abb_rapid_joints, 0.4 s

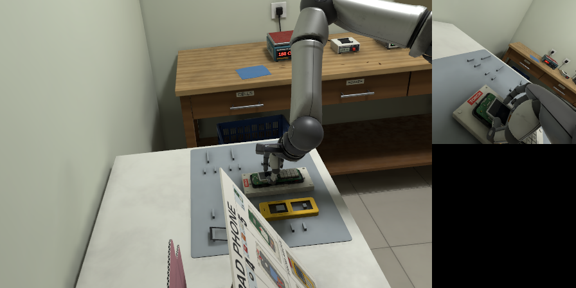R joints 116 44 29 119 64 80 2, 432 -278 848, 30 -5 -95, -16 -99 0, 20, tips 14 17 91, 14 60 92, 6 38 52, -8 36 47. Torso joints 779. Base. Camera 696 491 1418, -16 -85 -50, -97 24 -9
MoveAbsJ [115.7,44.5,29.4,118.6,63.5,80.2,2.0], vmax, fine, tool0;
g_MoveTo 19.6;
Set_thumb [14.5,16.7,91.1];
Set_index [14.2,60.0,92.0];
Set_middle [5.5,37.7,52.4];
Set_ring [-8.3,36.1,46.6];
Set_torso [778.6];
Set_base [0.0,0.0,0.0];

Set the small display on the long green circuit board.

MoveAbsJ [115.7,44.5,29.3,118.6,63.5,80.1,2.0], vmax, fine, tool0;
g_MoveTo 23.4;
Set_thumb [14.2,13.7,91.2];
Set_index [14.0,62.6,92.0];
Set_middle [5.5,37.7,53.2];
Set_ring [-8.3,36.6,46.7];
Set_base [-0.1,0.1,0.0];
